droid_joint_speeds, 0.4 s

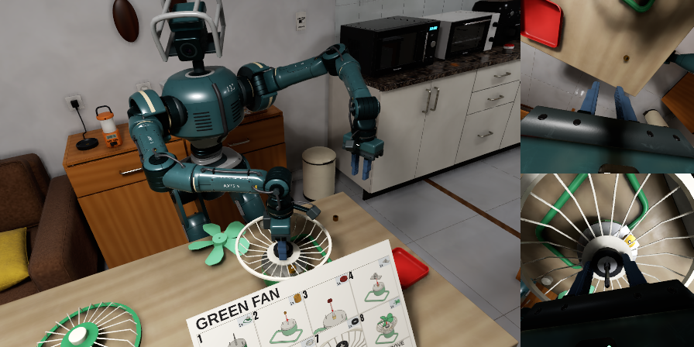R joints 83 15 -87 61 83 -88 -5, 578 -93 116, 0 0 -100, 77 -64 0, 51. L joints 114 33 -125 77 -65 76 -53, 550 236 199, 0 0 -100, -100 -5 0, 28. Torso joints 417. Base. Camera 1121 -482 759, -72 45 -52, 57 81 -9

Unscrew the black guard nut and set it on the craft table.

[0.06, 0.00, -0.08, 0.00, 0.08, 0.02, -2.08, 0.63, 0.01, 0.00, 0.00, 0.00, 0.01, 0.02, 0.00, 0.74, -0.008, 0.000, 0.000, 0.000]
